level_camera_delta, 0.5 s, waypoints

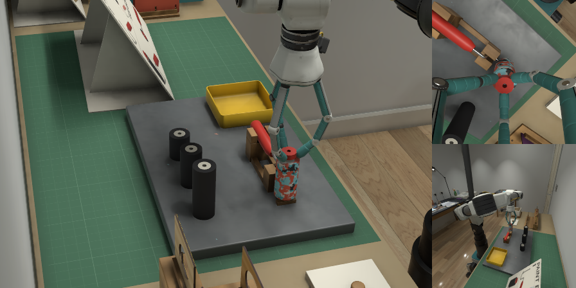R 142 699 1016, 0 100 -1, 42 -1 -91, 21, tips 0 -16 199, 15 9 199, -16 9 199. Camera 831, 1 56 83, 100 -2 0

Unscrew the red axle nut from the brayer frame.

R501499500500385500485t500511496i487492495m513492495
